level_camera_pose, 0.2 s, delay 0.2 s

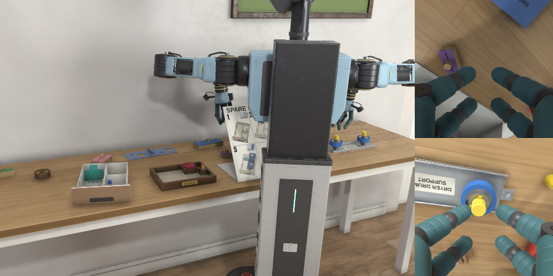R 623 545 1853, -12 99 12, -82 -3 -57, 23, tips 19 -20 131, 19 20 131, -19 20 131, -19 -20 131. L 91 519 1812, 15 99 -6, 38 -1 93, 14, tips 18 15 131, 19 -16 131, -19 -15 131, -19 15 131. Base. Camera 669, 1 32 95, 100 -2 0
R656636713488599512418497443023t500500500i500500500m500500500r500500500 L523630703515599494538499593014t500500500i500500500m500500500r500500500 B500500500

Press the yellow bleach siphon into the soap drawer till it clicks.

R652637711488599512418497443023 L523630703515599494538500593014i500499500r500499500
